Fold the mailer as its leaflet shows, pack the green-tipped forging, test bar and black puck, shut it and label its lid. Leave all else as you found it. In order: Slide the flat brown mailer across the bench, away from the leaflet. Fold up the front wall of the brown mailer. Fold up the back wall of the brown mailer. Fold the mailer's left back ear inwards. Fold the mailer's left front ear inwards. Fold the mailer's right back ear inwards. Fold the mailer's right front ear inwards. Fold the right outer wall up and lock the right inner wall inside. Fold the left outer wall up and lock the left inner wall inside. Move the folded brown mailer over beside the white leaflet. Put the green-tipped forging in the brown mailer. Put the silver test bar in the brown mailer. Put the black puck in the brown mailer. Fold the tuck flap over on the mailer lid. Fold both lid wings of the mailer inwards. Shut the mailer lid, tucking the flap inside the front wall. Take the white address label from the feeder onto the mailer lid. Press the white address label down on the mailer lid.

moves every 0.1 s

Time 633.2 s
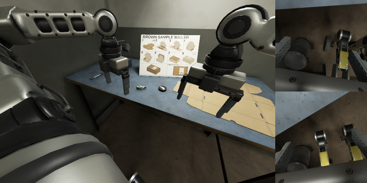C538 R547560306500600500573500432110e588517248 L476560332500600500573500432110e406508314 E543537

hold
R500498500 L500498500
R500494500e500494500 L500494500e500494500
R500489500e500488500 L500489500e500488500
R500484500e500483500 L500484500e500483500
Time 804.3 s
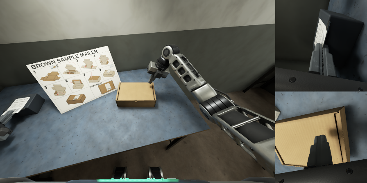C549 R516604359466594509594534500000e567575294 L330613312478517596504599484000e368540236 E500549

L508473492499501500500
L517464489500501500500
L532471488501502500500e502463494
L547484487e503473493
L553490487501502500500
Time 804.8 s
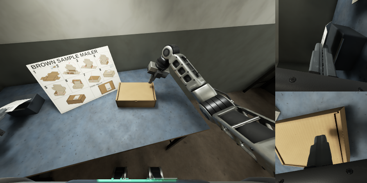C549 R516604359466594509594534500000e567575294 L344599306480517597504599484000e368522233 E500549

L554491489501503500500
L555492494502503500500
L556494498502503500500
L555494504
L555495509501503500500
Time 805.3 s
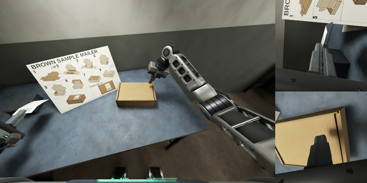C549 R516604359466594509594534500000e567575294 L373595303484515597503599485000e369518233 E500549

L554495513
L554496515501502500500
L554497516501502501500
L553497517501502501500
L552496518501502500500
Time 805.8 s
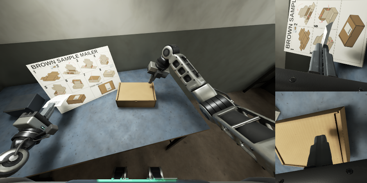C549 R516604359466594509594534500000e567575294 L403593311487513598502599487000e367532235 E500549

L552496520501502500500
L551497522501503500500
L550499525501503500500
L548499528501504500500
L547499530501504501500e522546527
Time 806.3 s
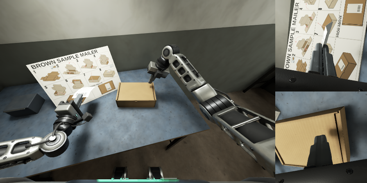C549 R516604359466594509594534500000e567575294 L430592324492512599502599489000e373559243 E500549

L546500531502504501500e526541530
L546501531502504500500
L547502528501504500500
L549504524501503500500
L552506517501502500500
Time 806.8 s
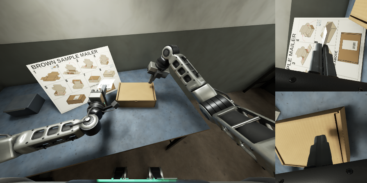C549 R516604359466594509594534500000e567575294 L456592340498508600500600492000e390580259 E500549

L553508509500502500500e543527523
L554510501e544524519
L554512496e547523513
L554513494e549520509
L553512493e548516506
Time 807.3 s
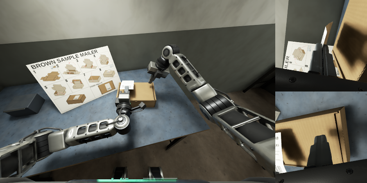C549 R516604359466594509594534500000e567575294 L485598341500508600500600492000e416594268 E500549

L545510494e542512504
L534508495
L518504497
L506501499
hold
